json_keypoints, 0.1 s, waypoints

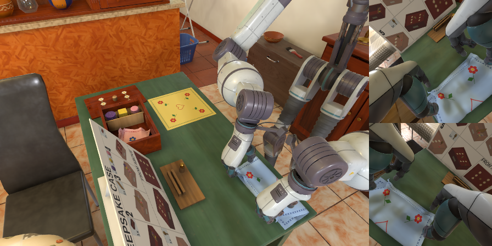R 605 84 47, -43 2 -90, 90 -4 -43, 33, tips 21 21 153, 22 94 155, 9 54 93. L 634 259 44, -41 13 -90, -86 28 44, 33, tips 22 -21 153, 22 -94 154, 9 -54 92. Base. Camera 1061 368 695, -44 -60 -67, -81 59 0
{"right": {"points": [656.4, 82.6, 155.6, 580.9, 85.6, 58.8, 628.6, 83.4, 35.9], "thumb": [21.4, 20.9, 153.1], "index": [21.8, 94.3, 154.9], "middle": [8.6, 54.3, 92.9]}, "left": {"points": [684.0, 242.9, 152.0, 611.7, 266.5, 55.5, 656.9, 251.7, 32.5], "thumb": [21.5, -20.9, 153.0], "index": [21.6, -94.2, 154.2], "middle": [8.8, -54.2, 92.4]}, "base": [0.0, 0.0, 0.000]}

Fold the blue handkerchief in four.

{"right": {"points": [659.2, 82.4, 161.7, 597.4, 84.9, 55.4, 648.1, 82.5, 39.3], "thumb": [21.2, 21.2, 153.3], "index": [21.1, 94.4, 155.1], "middle": [8.6, 54.4, 93.1]}, "left": {"points": [691.2, 244.8, 158.3, 632.5, 263.1, 51.9, 680.1, 247.4, 36.0], "thumb": [21.8, -20.9, 153.0], "index": [21.2, -94.6, 154.4], "middle": [8.8, -54.3, 92.3]}, "base": [0.3, -0.2, 0.000]}
